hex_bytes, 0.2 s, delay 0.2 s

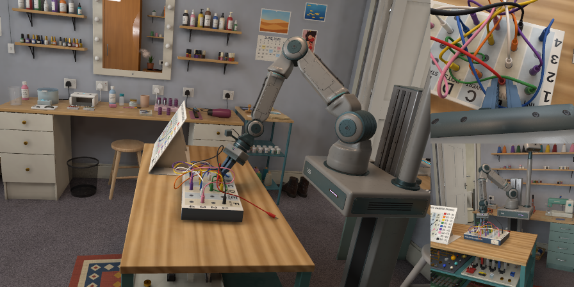R 74 511 1276, -52 81 -26, -45 -1 89, 11. Base. Camera 1393, 3 29 96, 100 -9 0

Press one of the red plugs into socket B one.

7B6807856811801809FFF800800800
